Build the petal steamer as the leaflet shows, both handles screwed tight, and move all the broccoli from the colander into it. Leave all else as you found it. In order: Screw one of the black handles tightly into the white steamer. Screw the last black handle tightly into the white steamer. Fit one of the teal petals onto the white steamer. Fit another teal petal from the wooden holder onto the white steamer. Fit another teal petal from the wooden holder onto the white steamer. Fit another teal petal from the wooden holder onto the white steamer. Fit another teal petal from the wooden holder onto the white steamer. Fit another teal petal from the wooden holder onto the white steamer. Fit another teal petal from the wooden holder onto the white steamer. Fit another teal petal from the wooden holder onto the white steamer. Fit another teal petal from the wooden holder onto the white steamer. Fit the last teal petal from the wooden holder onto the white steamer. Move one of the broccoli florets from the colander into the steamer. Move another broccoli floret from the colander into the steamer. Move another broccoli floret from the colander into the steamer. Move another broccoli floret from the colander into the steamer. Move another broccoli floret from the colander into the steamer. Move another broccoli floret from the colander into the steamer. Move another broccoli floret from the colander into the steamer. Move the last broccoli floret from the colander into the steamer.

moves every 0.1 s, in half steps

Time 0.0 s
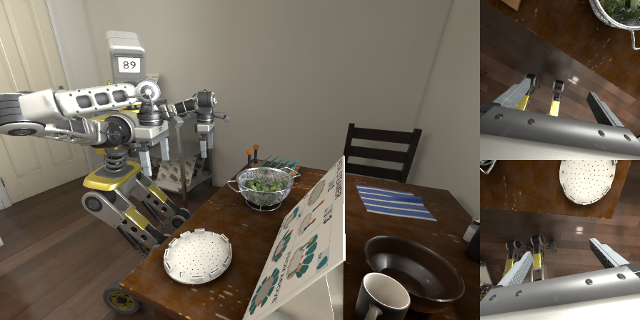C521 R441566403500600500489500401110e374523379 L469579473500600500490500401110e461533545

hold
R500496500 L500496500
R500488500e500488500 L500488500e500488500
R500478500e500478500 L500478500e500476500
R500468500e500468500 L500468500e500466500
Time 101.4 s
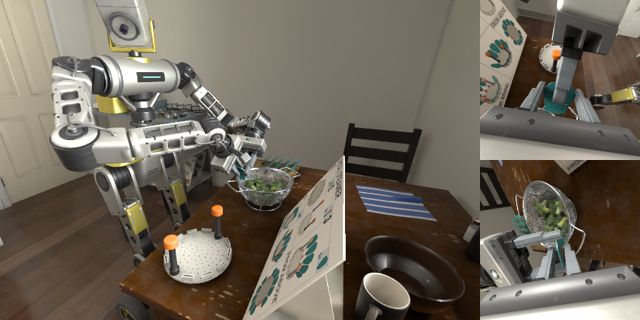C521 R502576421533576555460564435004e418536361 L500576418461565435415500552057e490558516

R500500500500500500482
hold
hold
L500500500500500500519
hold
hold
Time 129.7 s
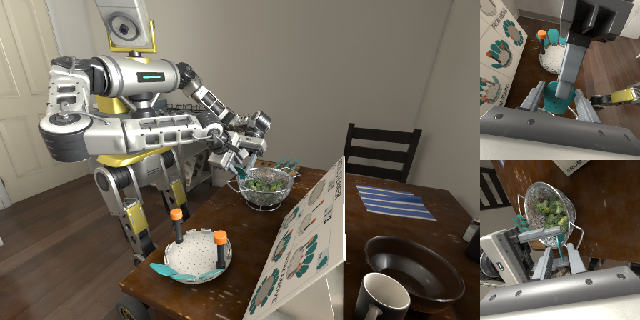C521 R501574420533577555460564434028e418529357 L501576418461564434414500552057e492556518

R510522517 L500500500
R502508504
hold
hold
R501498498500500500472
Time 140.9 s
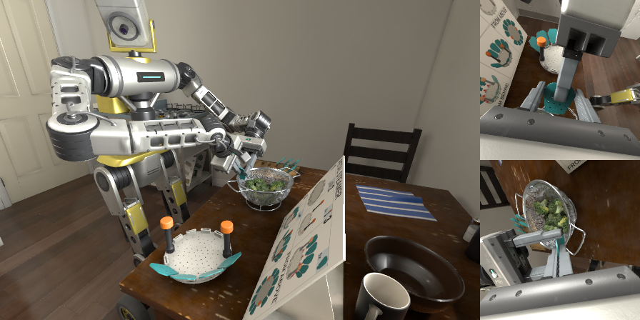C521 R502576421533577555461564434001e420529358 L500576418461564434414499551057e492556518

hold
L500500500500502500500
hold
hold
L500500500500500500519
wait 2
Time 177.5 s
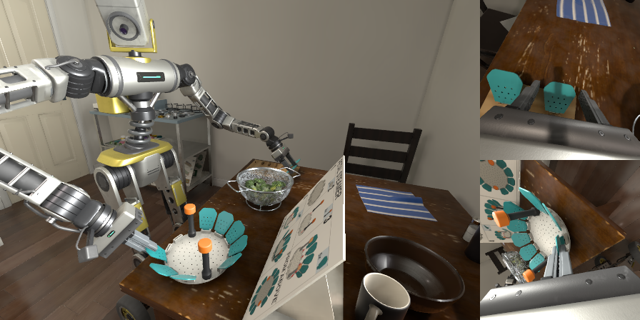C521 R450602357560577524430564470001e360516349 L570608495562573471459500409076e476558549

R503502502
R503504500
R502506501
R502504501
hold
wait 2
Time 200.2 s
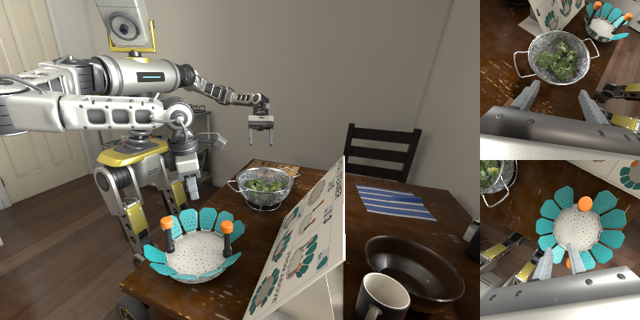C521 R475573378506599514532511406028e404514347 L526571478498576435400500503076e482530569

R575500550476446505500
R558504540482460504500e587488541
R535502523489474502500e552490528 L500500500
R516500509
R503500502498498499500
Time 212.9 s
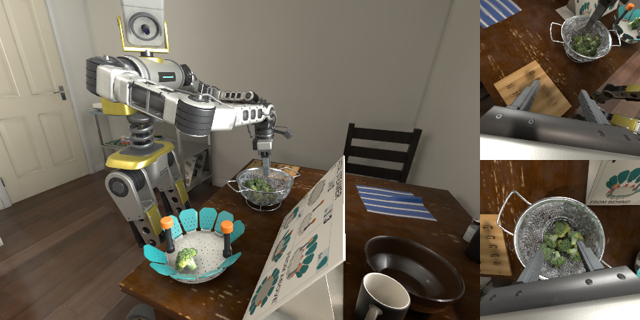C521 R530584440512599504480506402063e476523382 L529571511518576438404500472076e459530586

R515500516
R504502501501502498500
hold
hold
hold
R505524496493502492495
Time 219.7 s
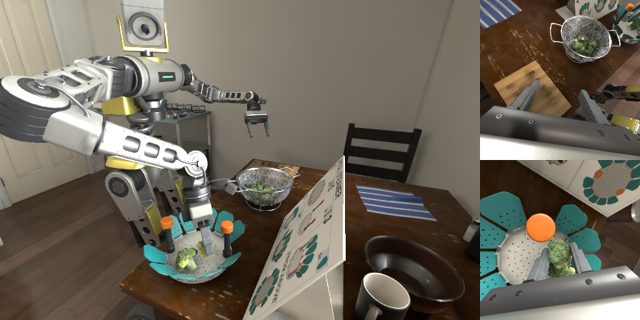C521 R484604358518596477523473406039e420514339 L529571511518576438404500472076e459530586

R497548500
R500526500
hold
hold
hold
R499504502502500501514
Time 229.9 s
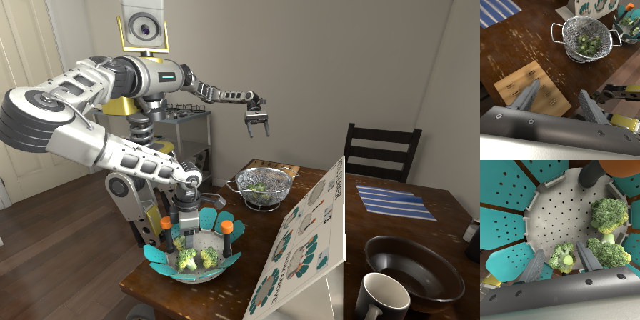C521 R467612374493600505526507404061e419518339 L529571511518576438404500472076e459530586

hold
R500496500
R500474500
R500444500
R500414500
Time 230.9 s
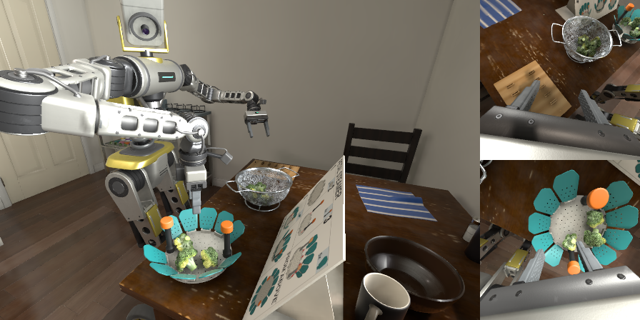C521 R474584383496600504532505405061e420511338 L529571511518576438404500472076e459530586

R579500595498482493500e618524532
R581502596499482492500e614522541
R580502598500482490500
R578502597500482490500
R579502595499480492500
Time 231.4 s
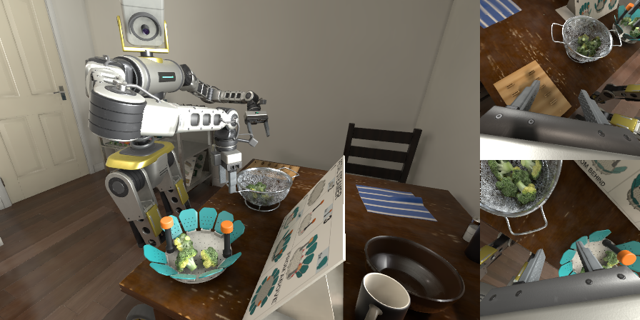C521 R493584406502600503547501412061e450517351 L529571511518576438404500472076e459530586

R579502595499480492500
R581502596500482490500
R581500596500482490500e572504585
R579500595500482490500e566500590
R576500590500482490500e554502589
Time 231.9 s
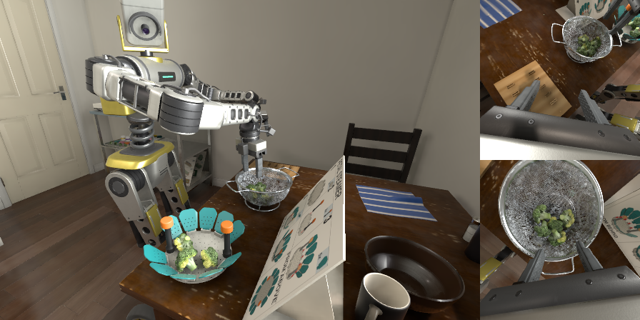C521 R517584434510600502563496422061e472519373 L529571511518576438404500472076e459530586

R561502572500486493500e539502576
R543500549499490494500
R524500525
hold
R501500498501500498500
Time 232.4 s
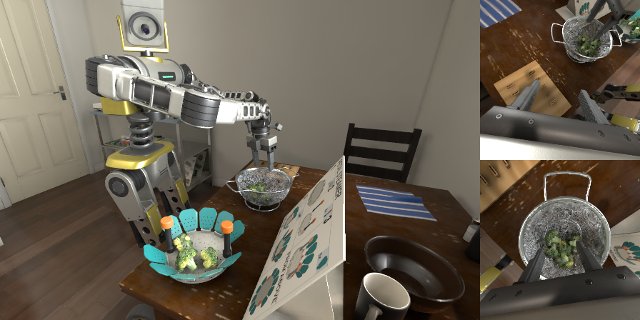C521 R527585446513599502568493427061e478520386 L529571511518576438404500472076e459530586

hold
R500504500503500500508
R498522499512498507500
R496544499524496515500
R494568501532494521500
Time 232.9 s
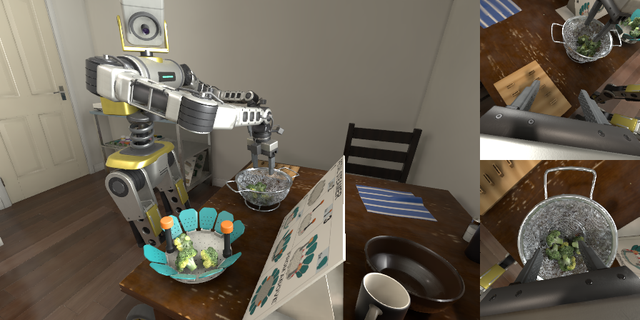C521 R526589446508599512570503428069e476524384 L529571511518576438404500472076e459530586

R494580505533494522500
R495576511522498514500
R495562516509500504500
R497552518
R498546513
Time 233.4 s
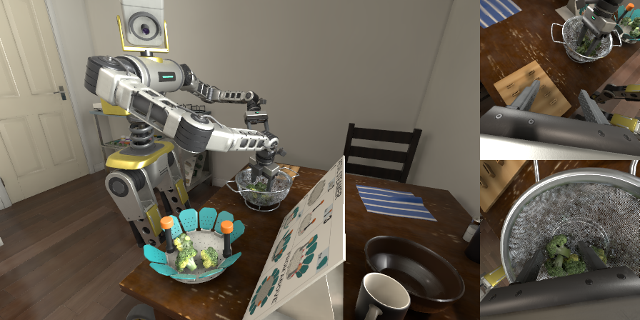C521 R525608449497596528570523432069e473536389 L529571511518576438404500472076e459530586

R500528507
hold
hold
hold
R500500500500500500493
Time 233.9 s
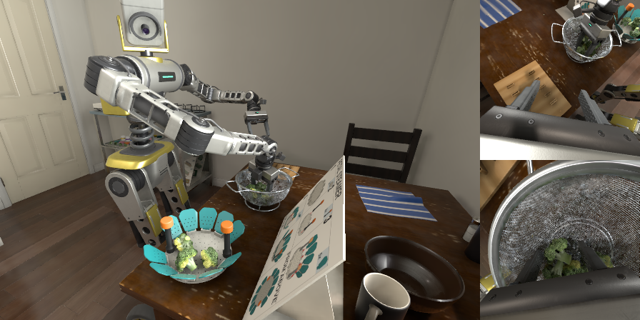C521 R525611450497596528570522432069e473537391 L529571511518576438404500472076e459530586

hold
R500500500500500500493
hold
R500500500500500500493
hold
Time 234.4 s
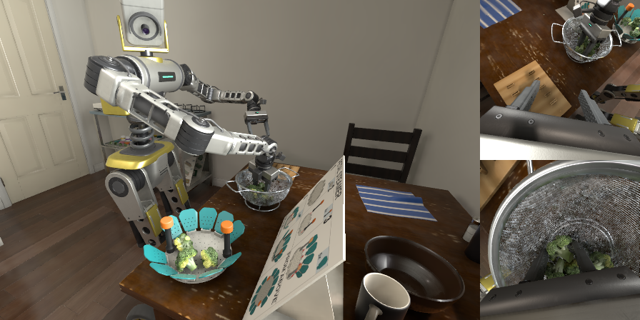C521 R525611450497596528570522432048e473538391 L529571511518576438404500472076e459530586

R500500500500500500493
hold
R500500500500500500493
hold
R501484496500500500493
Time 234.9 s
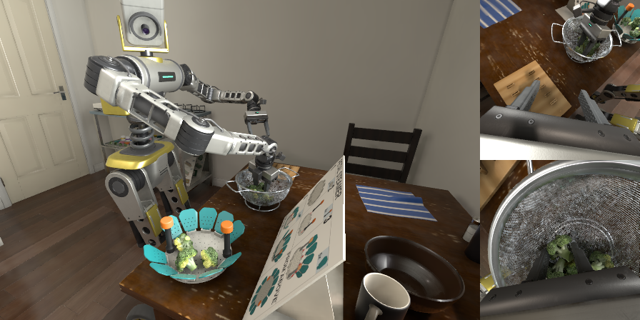C521 R525611450497596528570522432042e473538391 L529571511518576438404500472076e459530586

R501458488500500500504e507474478
R502430477
R498406469
R498404469
R497420473
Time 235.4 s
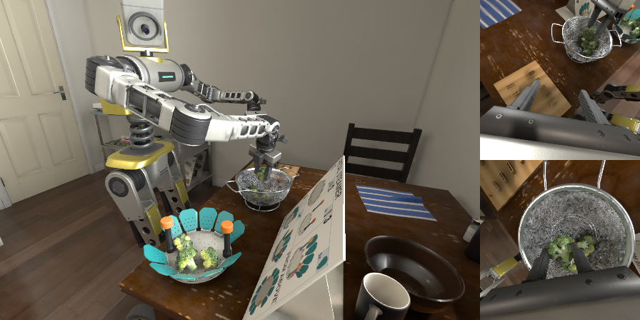C521 R525590443498596528570522432042e473528381 L529571511518576438404500472076e459530586

R496448482
R499478492
hold
R500500500
hold
R489496487500498500500
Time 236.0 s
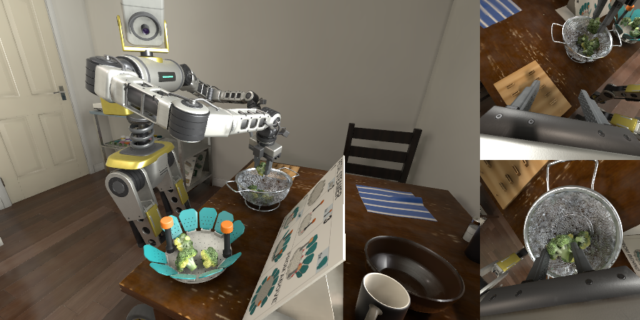C521 R524585442497596528570522432042e473525378 L529571511518576438404500472076e459530586

R474492468498494499500
R454486441495490496500e466482438
R434480417494486495500
R422480403491484496500
R416484399491482496500
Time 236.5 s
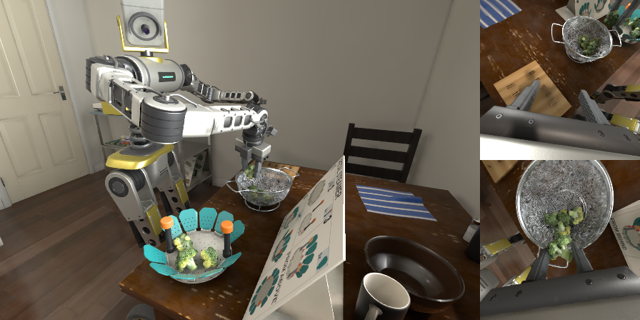C521 R510581424498597523577516438042e461521360 L529571511518576438404500472076e459530586

R413490399491482496500
R413498399491482496500
R414504400491482496500e396476439
R414510400491482496500e392472448
R425512413492486497500
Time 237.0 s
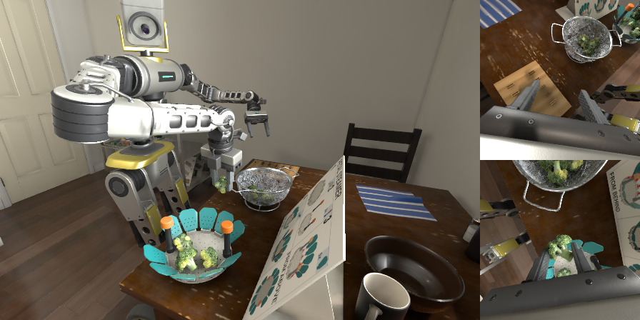C521 R490581400500599516586508450042e434515342 L529571511518576438404500472076e459530586

R442510433494488498500
R465506457496492499500
R486504482
hold
hold
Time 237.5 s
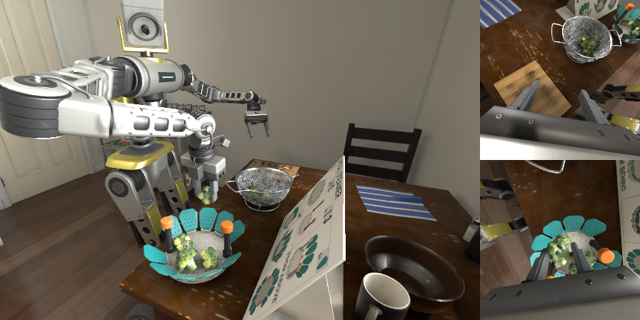C521 R479583388501599512590505456042e422513339 L529571511518576438404500472076e459530586

hold
R495520489
R491544481
R488568476500502500500
R489580477
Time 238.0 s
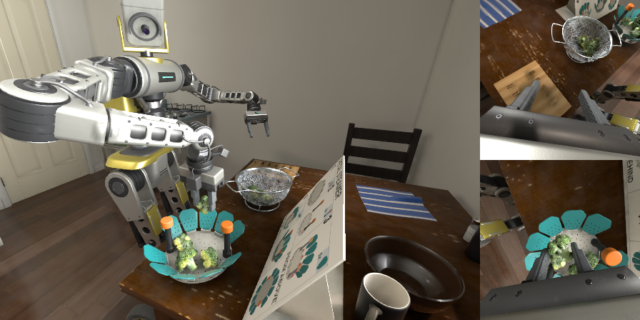C521 R477591384501599512589505455042e420514339 L529571511518576438404500472076e459530586

R492580484
R494572491
R498558496
R498546499
R500524500
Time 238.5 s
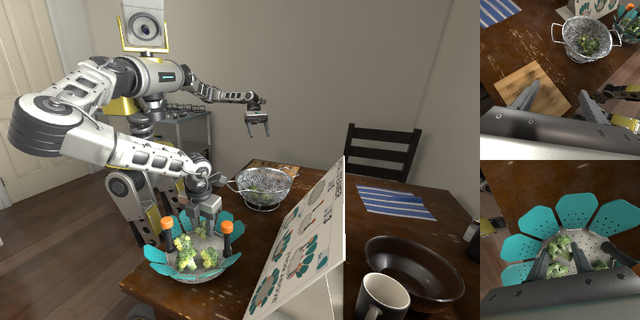C521 R476608382501599512589505455042e422521340 L529571511518576438404500472076e459530586

R500508500
hold
hold
R500498500500500500514
hold
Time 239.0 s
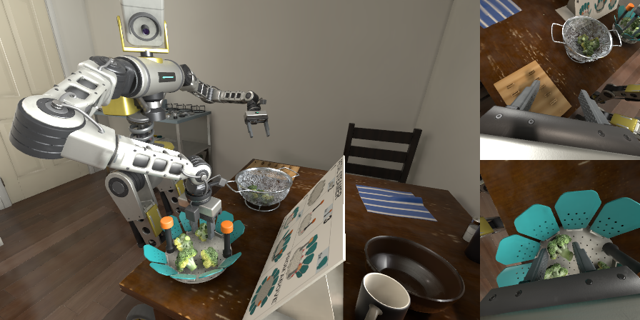C521 R476610382501599512589504455047e422521340 L529571511518576438404500472076e459530586

hold
R500500500
R500496500
R500470500
R500438500e486472492
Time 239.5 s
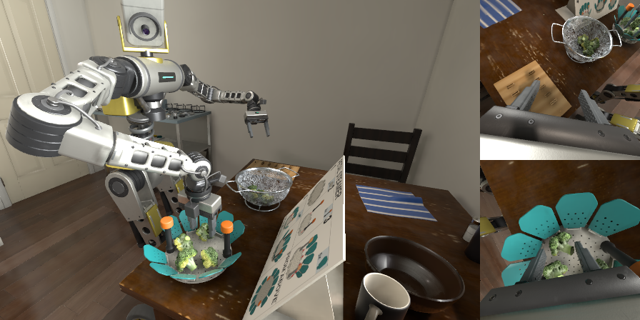C521 R476606382501599512589504455056e422520340 L529571511518576438404500472076e459530586

R502404501e477458488
R505388506500498500500e480460490
R527408534498482496500e522482501
R554442569495466494500
R573474593493454492500
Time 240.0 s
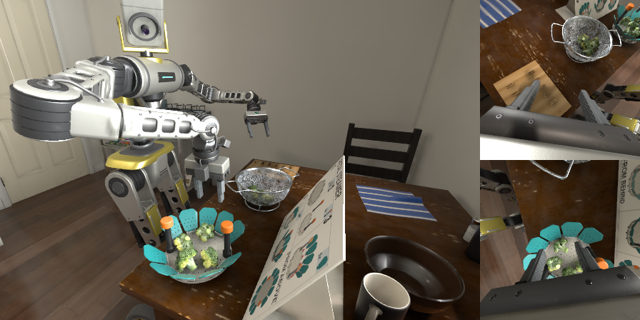C521 R484584392503599510596500471056e425514340 L529571511518576438404500472076e459530586

R583492600491450491500
R583502603493448490500
R582502605493448490500
R582502605493448490500e608506579
R584502606493448490500
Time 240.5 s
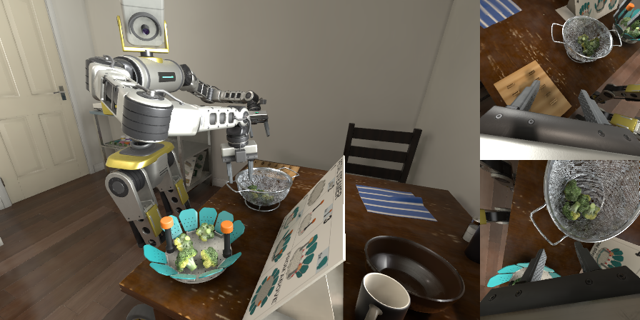C521 R506584420508600505598491520056e458519357 L529571511518576438404500472076e459530586

R585500604493448490500
R580500598493452490500
R565502580494460491500
R547502557496472492500
R526500529499486494500
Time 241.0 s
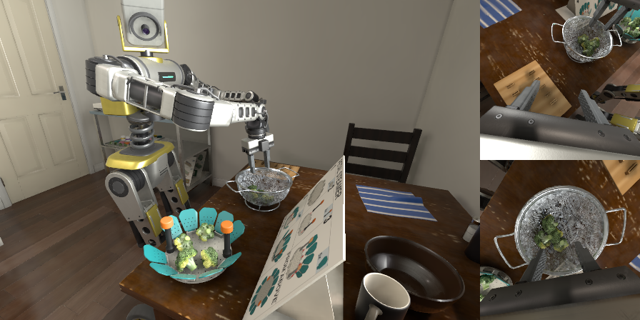C521 R523584441513599503584487553056e475520379 L529571511518576438404500472076e459530586

R510500510
R502500501
hold
R501502498497498500504
R505512494489496502500
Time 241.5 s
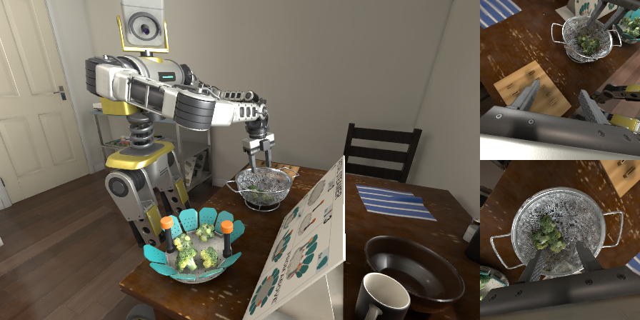C521 R524584441514599503583487554060e476520381 L529571511518576438404500472076e459530586

R508526489479492502500
R512544484466486502500
R515556479456482503500
R517562477460486503500
R515560476473490503500
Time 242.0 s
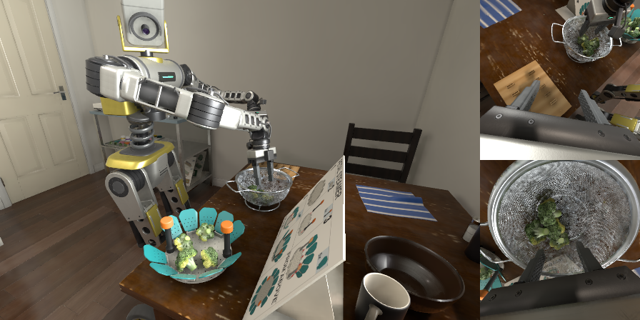C521 R528598436512595472575509565060e480522395 L529571511518576438404500472076e459530586

R511556478487496501500e500520527
R507550483496498499500
R505544486
R504538488
R503522492
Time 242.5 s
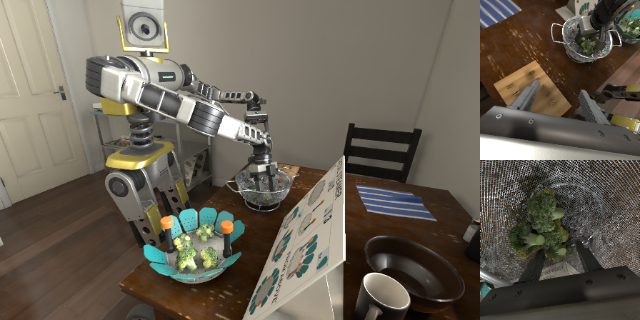C521 R529610432512594469574512566060e479528399 L529571511518576438404500472076e459530586

hold
hold
hold
R500500500500500500493
hold
R500500500500500500493
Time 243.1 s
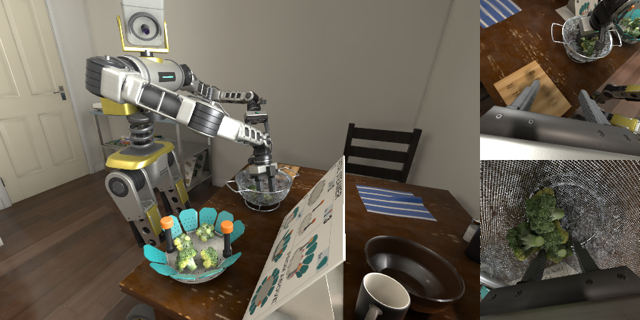C521 R530610432513594469574512566053e479529400 L529571511518576438404500472076e459530586

hold
R500502497500502500493
hold
R499492502500500500493
R496468509
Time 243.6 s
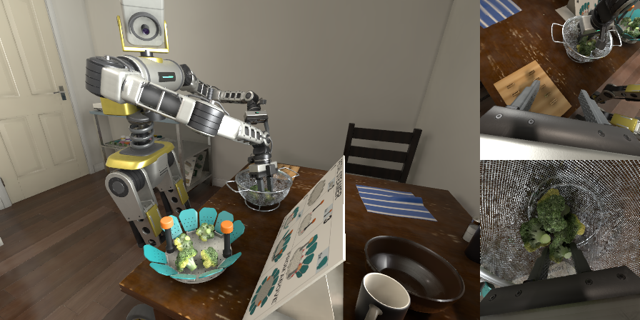C521 R529608433513594469574511566038e479528399 L529571511518576438404500472076e459530586

R490434517500500500493
R484408518
R485406514500500500493
R486422509e508454486
R489448505
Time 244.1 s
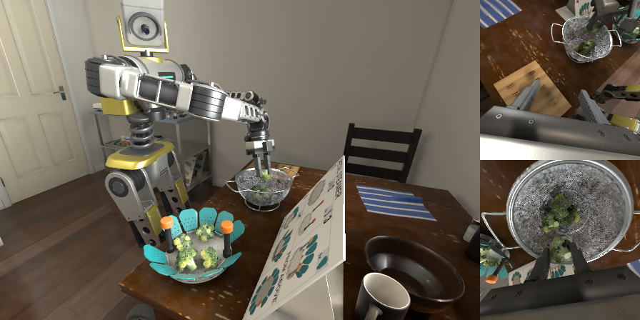C521 R526587436514594469574511566037e481517394 L529571511518576438404500472076e459530586

R496476502
hold
hold
hold
R487496481503502500500
R469490458507506500500
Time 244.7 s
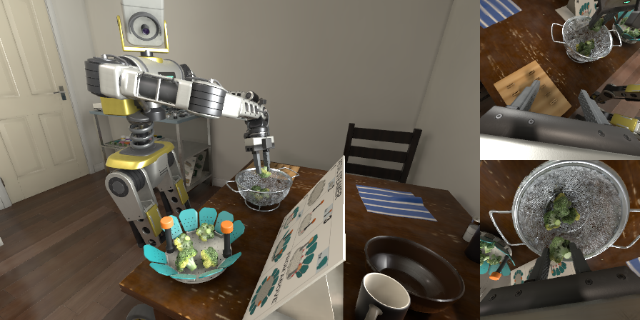C521 R525585436513594469575511566037e481515392 L529571511518576438404500472076e459530586

R452484433512510501500
R440484419514512501500
R434484410516512502500
R431488408518514503500
R428492405518514503500e410488397
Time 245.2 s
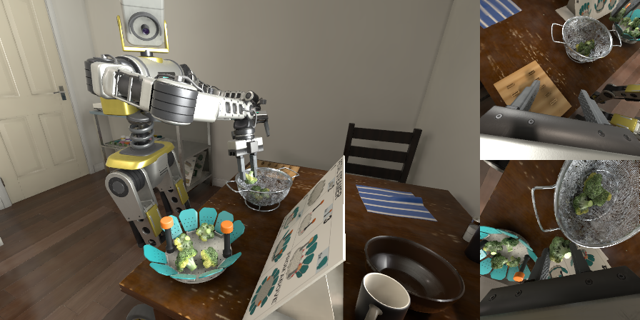C521 R509581414510598482581502558037e466513363 L529571511518576438404500472076e459530586

R427496407516514502500e398488406
R428498408516514502500e387488415
R430504409517512500500e377490427
R432508410517512500500
R434510414516512502500
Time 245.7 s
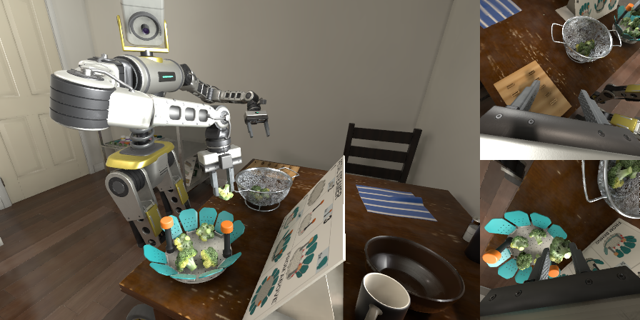C521 R491581391509600495587495549037e434510342 L529571511518576438404500472076e459530586

R446510431513510502500
R464508451509508501500
R481504476
hold
R500500500
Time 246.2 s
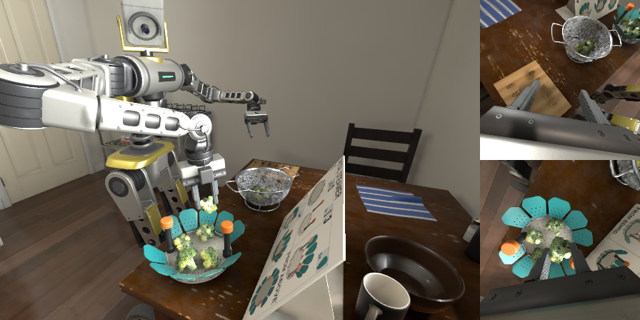C521 R481583378508600504590492542037e418509338 L529571511518576438404500472076e459530586

hold
R501504498
R504522491
R509544481
R511566475
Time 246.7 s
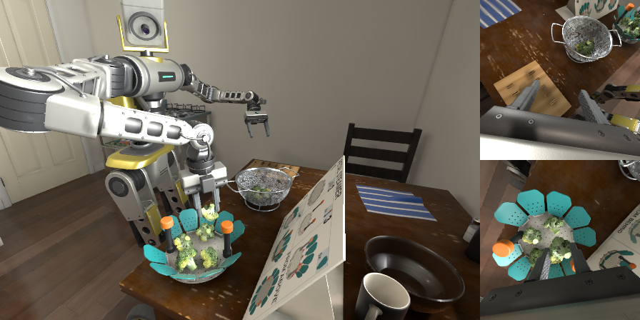C521 R482589375507600503590492542037e419510338 L529571511518576438404500472076e459530586

R511580475
R506580482
R504570491
R501558496
R501546498e516512505
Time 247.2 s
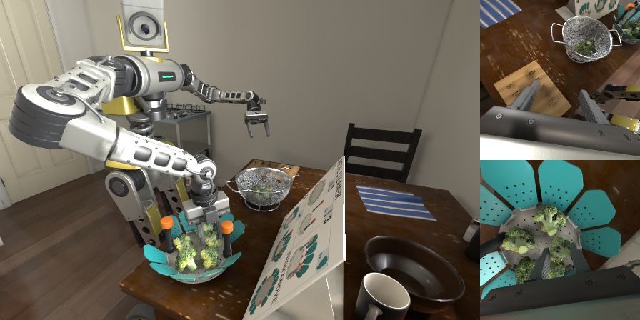C521 R483607372507600503590492542037e424516340 L529571511518576438404500472076e459530586

R500526500e510504503
R500506500500502500500
hold
hold
R500504500500500500514
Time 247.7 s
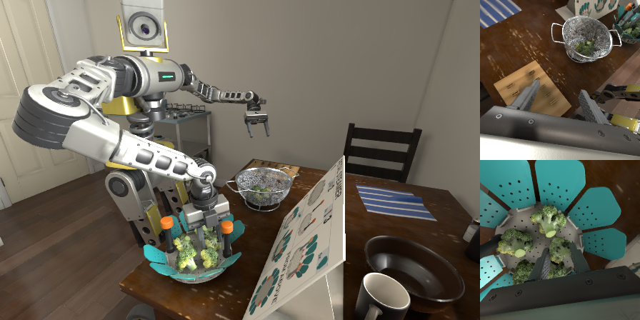C521 R483610372508600503591492541037e426517340 L529571511518576438404500472076e459530586

hold
hold
hold
R500494500
R500472500
